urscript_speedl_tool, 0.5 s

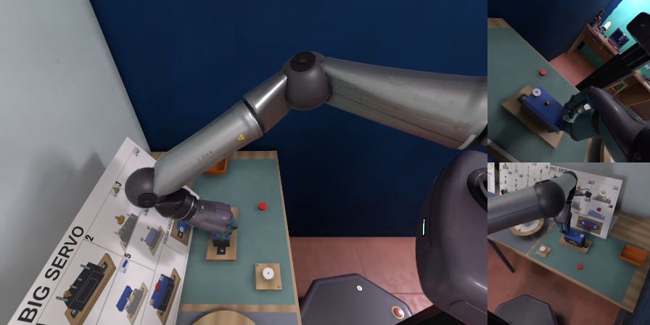R -78 525 302, 0 100 0, 99 0 13, 8, tips 17 35 124, 25 57 125, 6 59 124, -10 42 56, -22 41 51. Base. Camera 616, -2 69 73, 100 3 0

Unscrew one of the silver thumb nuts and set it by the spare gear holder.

speedl(in_tool([0.001, 0.000, -0.001, 0.01, 0.01, -2.16]), a=5)
rq_move(255)
set_thumb([0.000, 0.000, 0.000])
set_index([0.000, 0.000, 0.000])
set_middle([0.000, 0.000, 0.000])
set_ring([0.000, 0.000, 0.000])
set_little([0.000, 0.000, 0.000])
set_base([0.000, 0.000, 0.000])
